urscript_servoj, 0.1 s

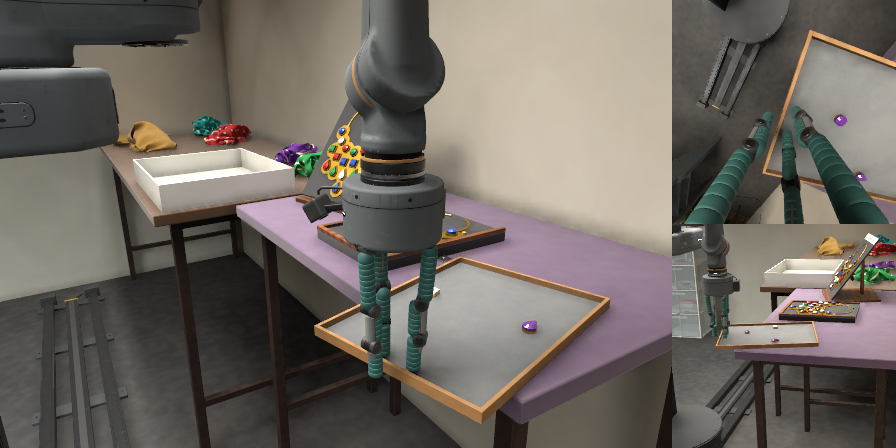R joints 2 56 60 120 -54 0 12, 377 -257 21, -1 0 -100, 27 96 0, 34. Torso joints 841. Camera 98 -652 325, 46 84 -30, 87 -49 -3
servoj([0.0303, 0.9720, 1.0537, 2.0924, -0.9458, 0.0042, 0.2178])
rq_move(188)
set_torso([0.841])

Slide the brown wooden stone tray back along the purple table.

servoj([-0.0069, 1.0149, 1.0548, 2.0807, -0.9505, 0.0117, 0.2132])
rq_move(237)
